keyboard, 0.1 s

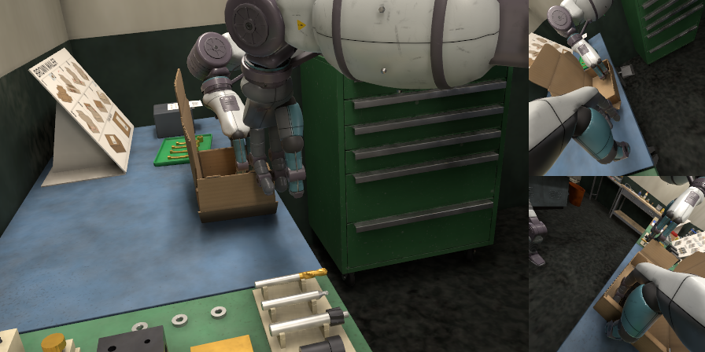R -79 371 960, -3 100 8, 33 8 -94, 37, tips 22 23 154, 30 77 152, 6 83 153. L 6 279 650, 9 97 -24, 33 -26 -91, 47, tips 27 -27 154, 30 -100 158, 5 -88 154. Base. Camera 1243, -3 38 92, 100 9 0

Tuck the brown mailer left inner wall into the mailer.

R> z4 L> a8 f3 i4 e1 j1 z8 index 0 2 0
